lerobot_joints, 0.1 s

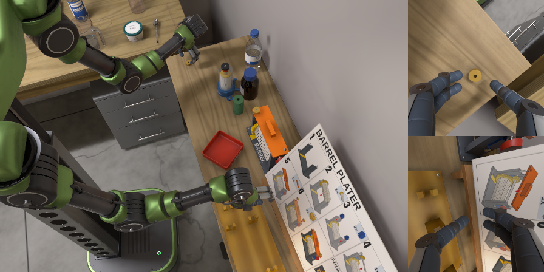R joints -3 16 94 0 -110 -7, 646 -174 122, 63 12 -77, 75 14 64, 23, tips 0 -21 145, 12 20 146, -12 19 147. L joints 36 18 80 -40 -104 -84, 431 555 41, 0 0 -100, -75 66 0, 45, tips 0 32 145, 12 -30 147, -12 -31 147. Torso joints 787. Base. Camera 492 -590 1356, -2 49 -87, 99 -9 -7
{"right_j1.pos": -3.4, "right_j2.pos": 16.4, "right_j3.pos": 93.7, "right_j4.pos": 0.3, "right_j5.pos": -109.9, "right_j6.pos": -7.1, "right_grip.pos": 18, "right_thumb_x.pos": 0.0, "right_thumb_y.pos": -20.8, "right_thumb_z.pos": 145.3, "right_index_x.pos": 11.5, "right_index_y.pos": 19.6, "right_index_z.pos": 146.5, "right_middle_x.pos": -11.5, "right_middle_y.pos": 19.2, "right_middle_z.pos": 146.6, "left_j1.pos": 35.6, "left_j2.pos": 17.6, "left_j3.pos": 79.6, "left_j4.pos": -39.9, "left_j5.pos": -103.9, "left_j6.pos": -84.4, "left_grip.pos": 36, "left_thumb_x.pos": 0.0, "left_thumb_y.pos": 31.8, "left_thumb_z.pos": 145.2, "left_index_x.pos": 11.5, "left_index_y.pos": -30.5, "left_index_z.pos": 146.9, "left_middle_x.pos": -11.5, "left_middle_y.pos": -30.7, "left_middle_z.pos": 146.6, "t1.pos": 786.9, "forward.pos": 0.0, "left.pos": 0.0, "turn_left.pos": 0.0}

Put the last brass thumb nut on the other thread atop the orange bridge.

{"right_j1.pos": -3.4, "right_j2.pos": 16.4, "right_j3.pos": 93.7, "right_j4.pos": 0.3, "right_j5.pos": -109.9, "right_j6.pos": -7.1, "right_grip.pos": 19, "right_thumb_x.pos": 0.0, "right_thumb_y.pos": -21.4, "right_thumb_z.pos": 145.8, "right_index_x.pos": 11.5, "right_index_y.pos": 20.1, "right_index_z.pos": 147.0, "right_middle_x.pos": -11.5, "right_middle_y.pos": 19.2, "right_middle_z.pos": 146.5, "left_j1.pos": 35.5, "left_j2.pos": 17.5, "left_j3.pos": 76.6, "left_j4.pos": -39.4, "left_j5.pos": -101.5, "left_j6.pos": -82.3, "left_grip.pos": 30, "left_thumb_x.pos": 0.0, "left_thumb_y.pos": 27.9, "left_thumb_z.pos": 145.2, "left_index_x.pos": 11.5, "left_index_y.pos": -25.0, "left_index_z.pos": 146.9, "left_middle_x.pos": -11.5, "left_middle_y.pos": -25.8, "left_middle_z.pos": 146.6, "t1.pos": 786.9, "forward.pos": 0.1, "left.pos": 0.0, "turn_left.pos": 0.0}
